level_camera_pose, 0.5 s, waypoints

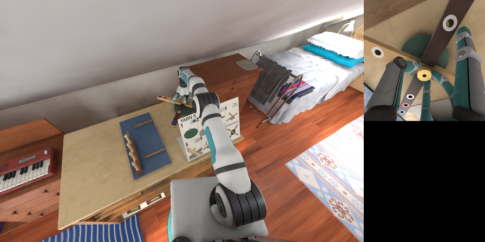R 14 740 784, 0 100 0, 67 0 -75, 33, tips 0 -25 145, 97 -32 141, 18 15 144, -9 23 145, -96 -31 142. Base. Camera 828, 0 79 61, 100 0 0
R504685446500600500567500425033t500500500i500500500m500500500r500500500l500500500 B500500500

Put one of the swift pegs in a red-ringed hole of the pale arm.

R500674443500600500567500426036t500499501i515496489m498506502r495498501l484495488
